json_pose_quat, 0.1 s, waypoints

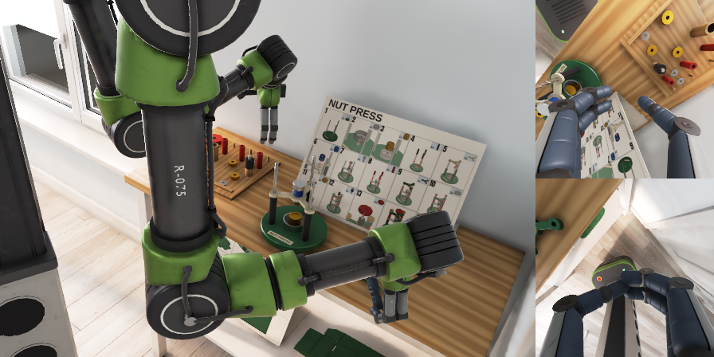R 422 -255 120, 0 0 -100, -28 -96 0, 0, tips 0 -4 128, 12 4 130, -12 5 130. L 509 287 197, 0 -1 -100, 41 91 -1, 36, tips 0 27 146, 12 -26 146, -12 -26 147. Base. Camera -88 -629 770, 47 70 -55, 85 -52 7
{"right": {"position": [0.422, -0.255, 0.120], "rotation": [0.002, -0.990, 0.143, -0.002], "gripper": 0.000, "thumb": [0.000, -0.004, 0.128], "index": [0.012, 0.004, 0.130], "middle": [-0.012, 0.005, 0.130]}, "left": {"position": [0.509, 0.287, 0.197], "rotation": [0.001, 0.208, 0.978, -0.003], "gripper": 0.036, "thumb": [0.000, 0.027, 0.146], "index": [0.012, -0.026, 0.146], "middle": [-0.012, -0.026, 0.147]}, "base": [0.000, 0.000, 0.000]}

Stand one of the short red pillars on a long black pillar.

{"right": {"position": [0.421, -0.255, 0.119], "rotation": [0.000, -0.990, 0.141, 0.002], "index": [0.012, 0.003, 0.130]}, "left": {"position": [0.513, 0.369, 0.173], "rotation": [0.002, 0.116, 0.993, 0.001], "middle": [-0.012, -0.025, 0.147]}}
